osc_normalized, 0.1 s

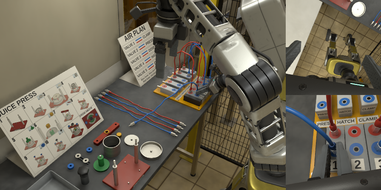R 335 -404 72, 74 -7 -67, -9 -100 0, 12. L 358 183 564, 0 0 -100, 0 -100 0, 110. Base. Camera 183 828 952, 28 -75 -60, -93 -36 0

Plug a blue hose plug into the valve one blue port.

[0.000, 0.000, 0.000, 0.000, 0.000, 0.000, 0.99, 0.000, 0.000, 0.000, 0.000, 0.000, 0.000, -1.00, 0.000, 0.000, 0.000]
